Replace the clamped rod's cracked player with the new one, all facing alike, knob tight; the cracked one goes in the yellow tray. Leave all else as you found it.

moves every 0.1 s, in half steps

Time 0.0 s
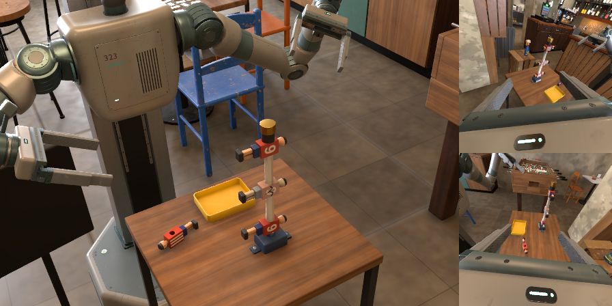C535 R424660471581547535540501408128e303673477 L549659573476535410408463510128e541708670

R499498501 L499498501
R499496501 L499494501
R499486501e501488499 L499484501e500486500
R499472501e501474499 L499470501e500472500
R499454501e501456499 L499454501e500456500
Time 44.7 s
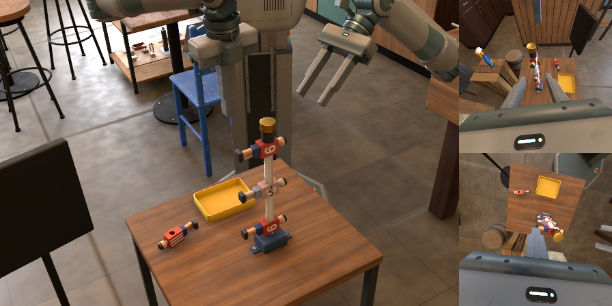C535 R491642483500600500586500551000e427593537 L537651510441564451436500577054e636662572

hold
hold
R500498503500502500540
R506498506500508500540
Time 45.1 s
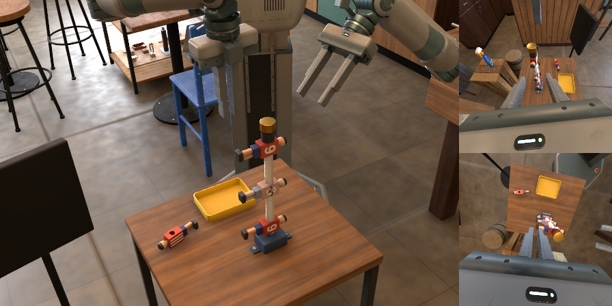C535 R491642483500600500586500551027e427593537 L537651510441564451436500577054e636662572

R517500509500518500540
R528500512500530500516
R539502515500540500500
R544502516500546500500
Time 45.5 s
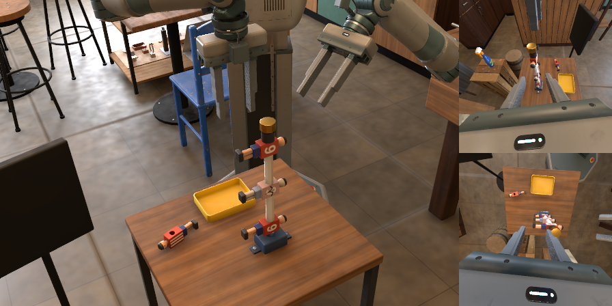C535 R496642485500600500593500536056e430593536 L537651510441564451436500577054e636662572

R546502516500548500500
R546502516499548499500
R546504516499548499500
R545506515499548499500
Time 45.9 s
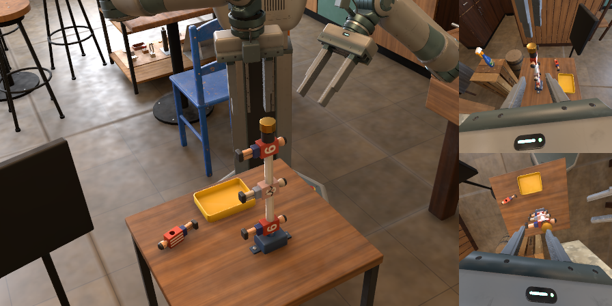C535 R504643487500600500600500510056e435592535 L537651510441564451436500577054e636661572

R542508515500550500500
R539514515500548500500
R532522513500548500500
R521534510500544500500
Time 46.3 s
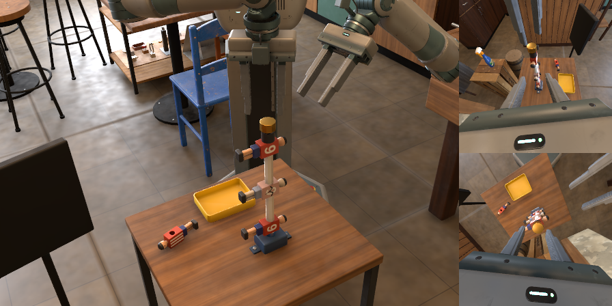C535 R510646488499600500598501482056e440593534 L537651510441564451436500577054e636661572

R511542506500538500500
R503546503499530499500
R500542503499522499500
R497528503
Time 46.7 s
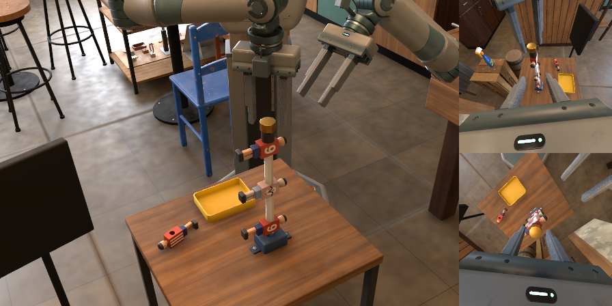C535 R511653489500600500594500466056e440597534 L537651510441564451436500577054e636662572

hold
hold
hold
hold
R497498503500500500460
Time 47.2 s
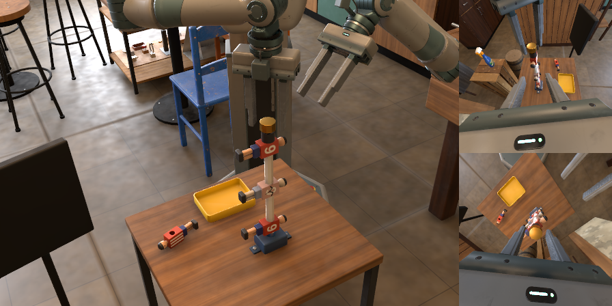C535 R511654489500600500594500465056e440598534 L537651510441564451436500577054e636662572

R497498503500500500460
R497498503500500500462
R497498503
R497498503500486500500
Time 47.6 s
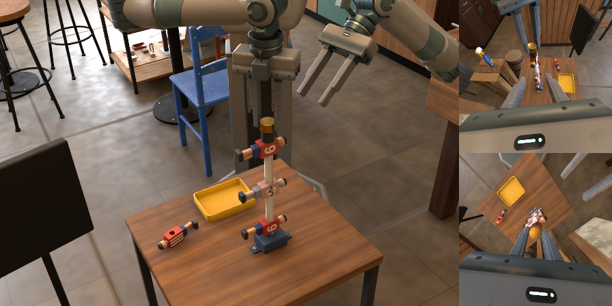C535 R511654489500600500594500465035e440598534 L537651510441564451436500577054e636662572

R497498503500460500500
R497496503500428500500
R499494504500398500500
R497494506500376500500
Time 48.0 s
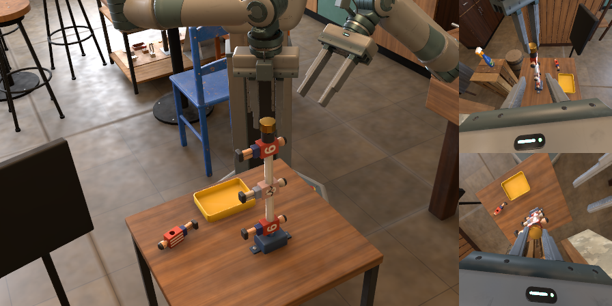C535 R511654489500600500600500494036e439598534 L537651510441564451436500577054e636662572

R499492504500368500500
R497492503500374500500
R497492503500386500500
R499492501500412500500
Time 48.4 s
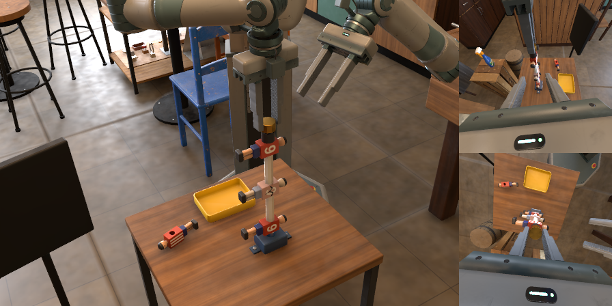C535 R511654489500600500581500559035e440599534 L537651510441564451436500577054e636661571

hold
R499494501500476500500
hold
hold
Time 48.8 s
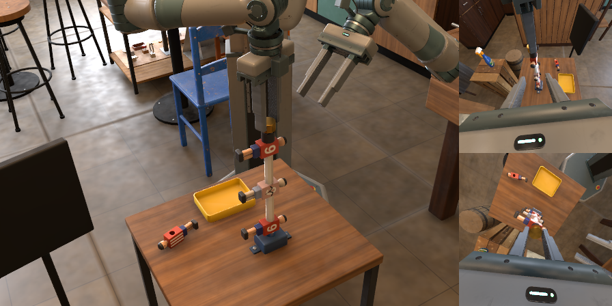C535 R511653489500600500566500575035e440599534 L537651510441564451436500577054e636661572

hold
R499494504500528500513
R499496504500560500500
R497498503500598500500
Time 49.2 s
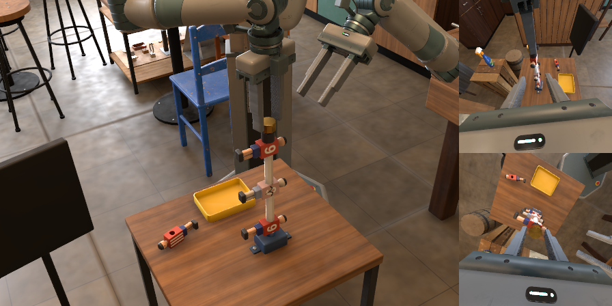C535 R511653489500600500574500567048e440598534 L537651510441564451436500577054e636661572

R497500503500622500500
R497500503500636500500
R497500503500642500500
R497500503500644500500
